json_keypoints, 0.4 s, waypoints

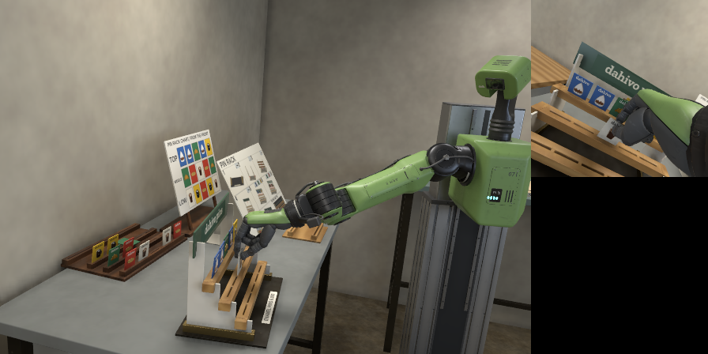R 442 -698 126, 5 -37 -93, -12 -92 37, 0, tips 21 48 121, 21 60 126, 5 35 76, -9 33 67. Base. Camera 1438 -617 552, -97 -4 -23, -6 100 7
{"arm": {"points": [435.7, -652.6, 236.9, 443.2, -688.4, 122.2, 440.9, -706.9, 129.5], "thumb": [20.7, 48.1, 121.1], "index": [21.0, 60.0, 125.7], "middle": [5.3, 34.6, 76.1], "ring": [-9.4, 33.0, 67.3]}, "base": [0.0, 0.0, 0.000]}

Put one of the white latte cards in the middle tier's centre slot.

{"arm": {"points": [435.7, -652.6, 235.2, 443.1, -688.4, 120.4, 440.7, -706.9, 127.8], "thumb": [21.4, 55.1, 118.0], "index": [20.9, 52.8, 123.4], "middle": [5.3, 33.9, 77.0], "ring": [-9.2, 32.3, 66.6]}}
